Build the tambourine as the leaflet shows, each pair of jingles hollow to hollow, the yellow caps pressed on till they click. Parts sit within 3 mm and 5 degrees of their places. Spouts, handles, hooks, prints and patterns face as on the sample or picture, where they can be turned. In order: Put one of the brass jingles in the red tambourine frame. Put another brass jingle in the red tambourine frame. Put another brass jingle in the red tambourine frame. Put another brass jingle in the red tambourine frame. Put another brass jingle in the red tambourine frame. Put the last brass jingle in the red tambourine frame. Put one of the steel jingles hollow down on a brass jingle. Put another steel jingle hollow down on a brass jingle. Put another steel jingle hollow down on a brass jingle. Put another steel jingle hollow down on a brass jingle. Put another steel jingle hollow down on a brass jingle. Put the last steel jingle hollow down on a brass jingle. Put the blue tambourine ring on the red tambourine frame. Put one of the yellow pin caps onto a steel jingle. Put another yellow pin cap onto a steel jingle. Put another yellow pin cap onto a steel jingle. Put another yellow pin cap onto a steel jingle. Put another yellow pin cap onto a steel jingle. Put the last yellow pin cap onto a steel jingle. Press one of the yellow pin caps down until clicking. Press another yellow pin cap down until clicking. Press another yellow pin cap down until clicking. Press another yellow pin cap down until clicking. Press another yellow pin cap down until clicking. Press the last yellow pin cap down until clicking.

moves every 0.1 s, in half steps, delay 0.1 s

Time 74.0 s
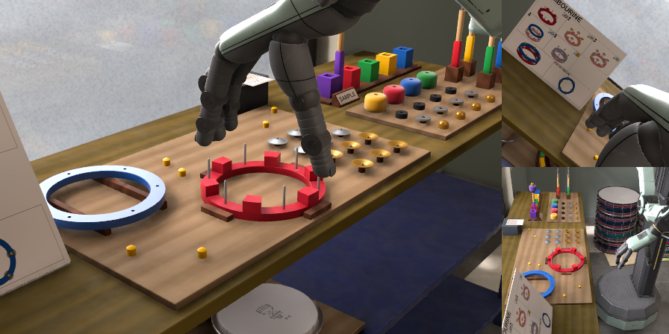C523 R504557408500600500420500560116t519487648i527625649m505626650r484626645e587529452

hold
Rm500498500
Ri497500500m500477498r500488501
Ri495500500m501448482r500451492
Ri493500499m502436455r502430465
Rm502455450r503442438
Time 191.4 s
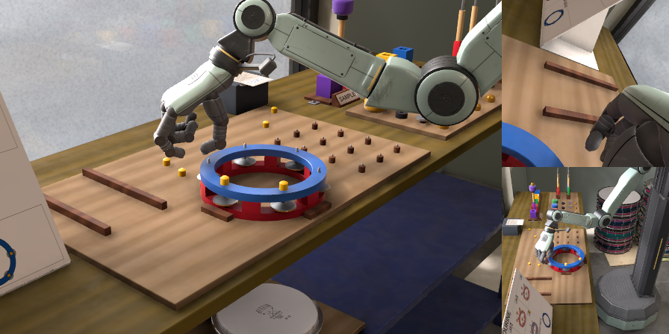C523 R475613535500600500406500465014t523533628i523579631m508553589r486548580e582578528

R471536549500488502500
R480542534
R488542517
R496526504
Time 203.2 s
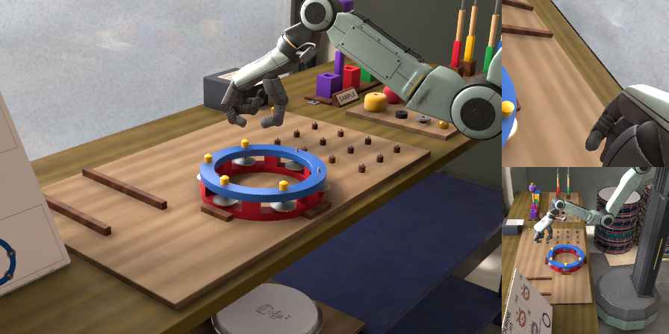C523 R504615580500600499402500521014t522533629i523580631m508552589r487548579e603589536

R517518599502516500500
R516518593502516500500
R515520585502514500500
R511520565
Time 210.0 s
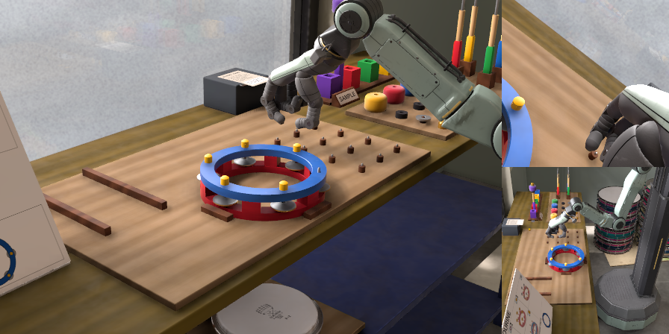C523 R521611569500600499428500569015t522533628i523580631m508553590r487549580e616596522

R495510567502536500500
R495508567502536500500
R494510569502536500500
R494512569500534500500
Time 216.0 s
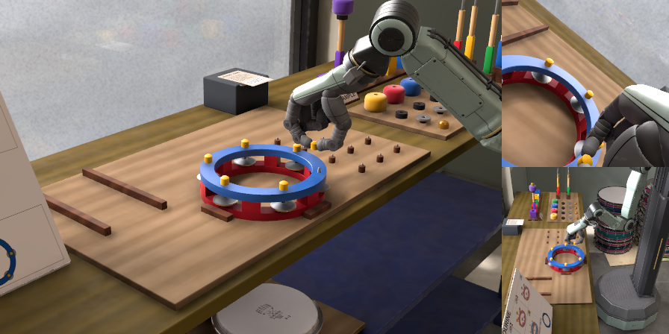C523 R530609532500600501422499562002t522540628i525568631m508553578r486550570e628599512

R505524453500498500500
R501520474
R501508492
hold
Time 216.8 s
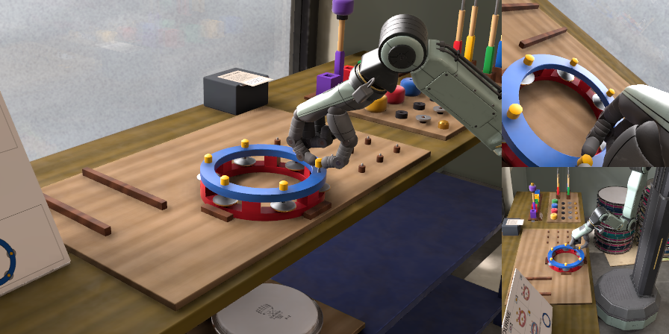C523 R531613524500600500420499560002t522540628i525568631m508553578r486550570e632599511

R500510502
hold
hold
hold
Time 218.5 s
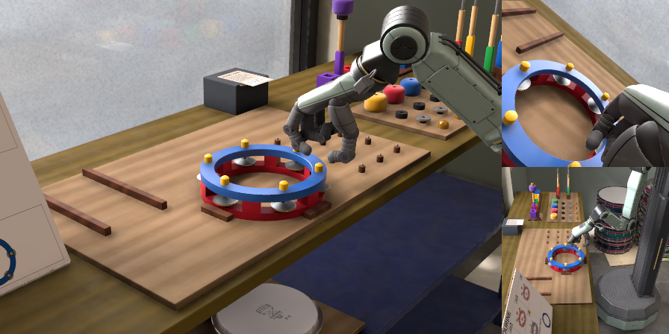C523 R531608524498600502420497560019t522530629i523581631m508553587r487549577e631599511

R508490495510500513500r500500501
R504498498r500500501
hold
hold
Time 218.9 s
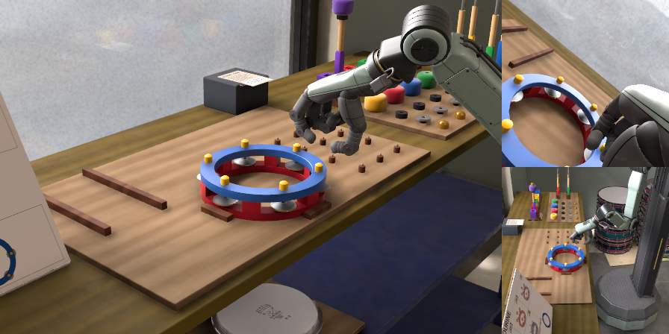C523 R532604523489599508421486560017t522531629i523581631m508552590r487549579e636600511

hold
hold
Rt515508503i500509504m499500506r500500502
Rt543528499i500540510m498513537r500499519
Rt556550486i502567501m497564560r496531556
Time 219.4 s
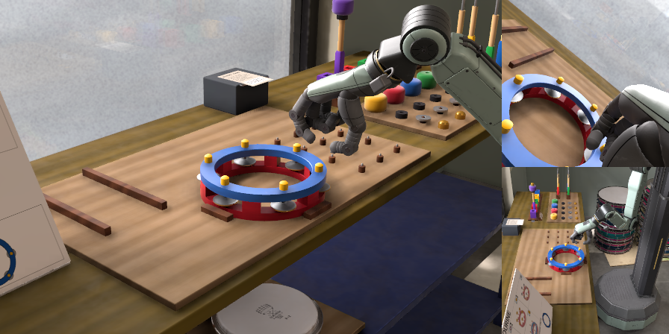C523 R532604523489599508421486560016t526533630i523583632m508552591r487548580e636600511

Rt542565469i507574480m498616533r492592554
Rt507565460i510542482m500614491r492616518
Rt491545468i509516488r496586484
Rt492520483i506507493m501513490
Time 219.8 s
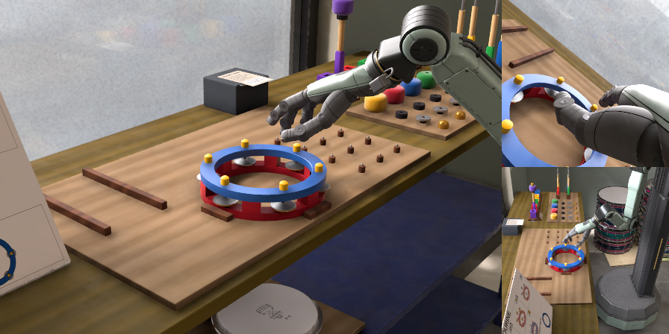C523 R532604523489599508421486560043t585601604i529664623m505662641r479633643e636600511

Rt494503500i498493507m500493506r500510490
Rt494483514i490456529m499445524r500477514
Rt484466518i489417533m500395502r504416516
Rt472451510i494410518m502391457r508387476
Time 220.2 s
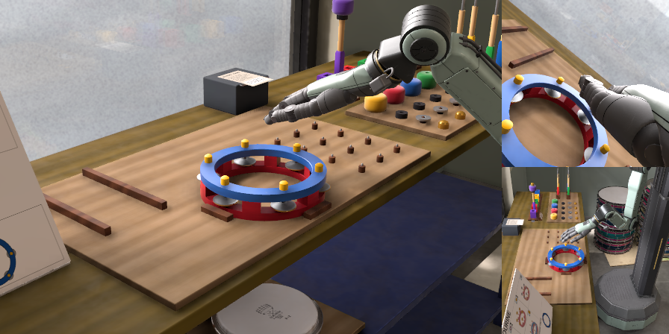C523 R532604523489599508421486560021t572617595i529654633m505661640r478663626e636600511

Rt463451496i500436501m503435445r508415444
Rt473467491i501468495r504467446
Rt485483495i500490498m501497490
Rt494496496i501494498m500499493r500500491
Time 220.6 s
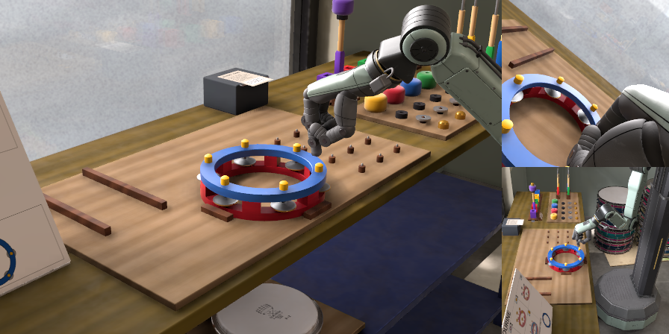C523 R532604523489599508421486560000t537559603i522564651m508553597r487548589e636600511

R500500500502500502500t498498499i501496499m500500494
R502500500505500506500t498498498i501496499
R502500498507500509500
R504502498512500515500t498500498
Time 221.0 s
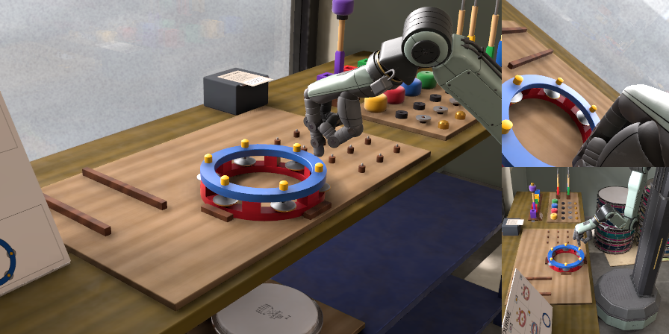C523 R532604523487599510421484560000t530553599i523559650m508552590r486548580e638600511

R504508500512500517500t499501498
R502518500508500513500t499501498
R502528500
R502530498
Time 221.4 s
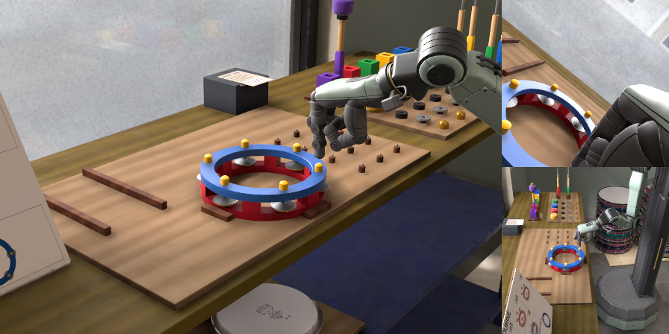C523 R532606524477596517424471558000t528553597i523558649m508552589r486548580e646600512

R502526498
R502534498
R502542500i500499500
R500540500
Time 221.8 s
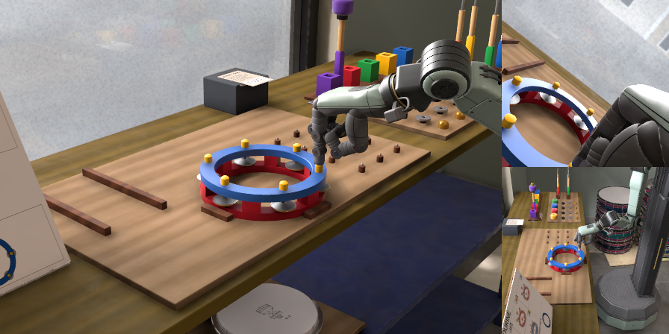C523 R533608523475595518425469558000t528553596i523559649m508552589r486548580e649599513

R500540500
Ri500498499
Ri500497499
Ri500498500
Ri500499500
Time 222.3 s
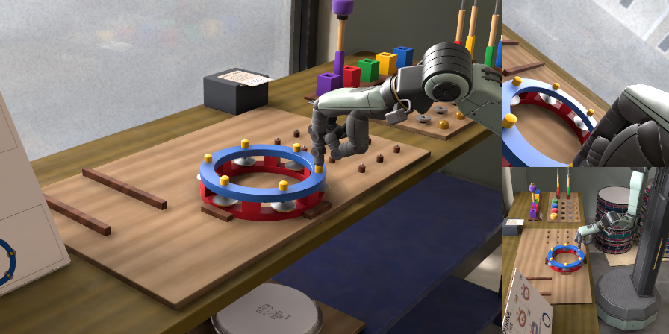C523 R532609523473595518425468558000t527553596i523559649m508552589r486548580e650599513

R500526502i500497499
R500506502
R494488515501494494500
R488472536502488496500i500496499
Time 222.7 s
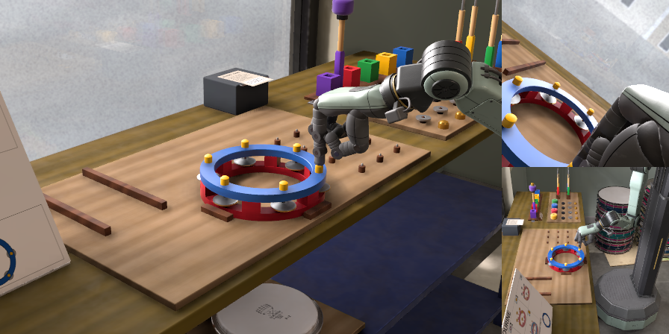C523 R533608523475595517424470558000t527553596i523559649m508552589r486548580e649600513

R482470554500482500500i500499499
R479484565500478500500i500501500
R475496567500478500500
R477502561500478500500i500499500
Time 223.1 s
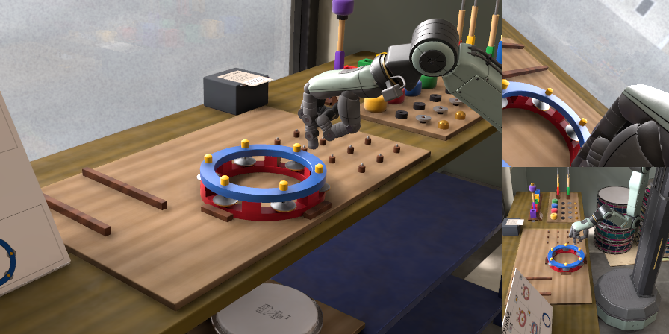C523 R529604533475596515417471547000t527553596i523556648m508552589r486548580e646600511

R483504550500478502500
R488510538500486502500i500499500
R491522527i500502501
R496530515
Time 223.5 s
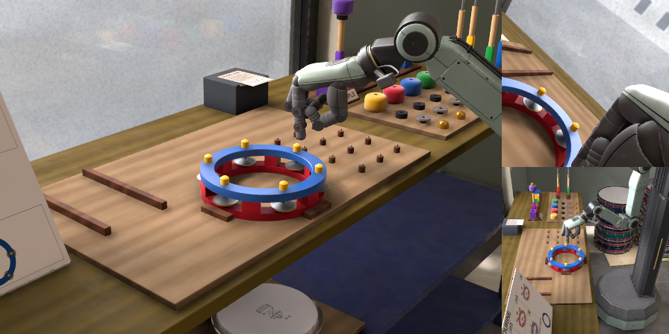C523 R525605545473596510411471534000t527553596i523556648m508552589r487548580e642600511

R500530504
R504530500
R504540498
R502542500
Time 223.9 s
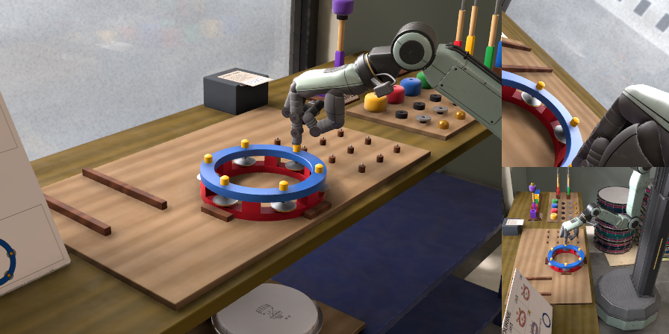C523 R524608547471595511411469534000t527553596i523558649m508552589r486548580e643600511

R502540500
hold
Ri499500500
hold
R500522500i500499500
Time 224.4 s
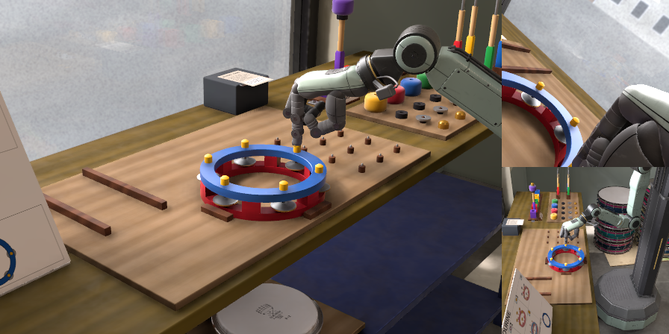C523 R524608546470595511412468534000t527553596i523558649m508552589r486548580e644600511

R498498500
R472482505500498496500
R439470511500494498500
R415474515500492500500
